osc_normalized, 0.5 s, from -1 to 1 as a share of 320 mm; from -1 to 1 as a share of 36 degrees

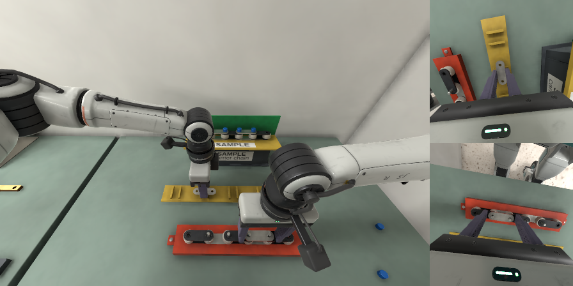R 297 -87 56, 0 0 -100, -11 99 0, 81. L 425 73 27, 0 0 -100, 100 9 0, 24. Base. Camera 153 9 488, 73 8 -68, 11 -99 0

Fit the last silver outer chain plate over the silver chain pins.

[0.003, -0.003, 0.038, 0.000, 0.000, 0.000, 0.36, 0.000, 0.000, 0.040, 0.000, 0.000, 0.000, 0.84, 0.000, 0.000, 0.000]
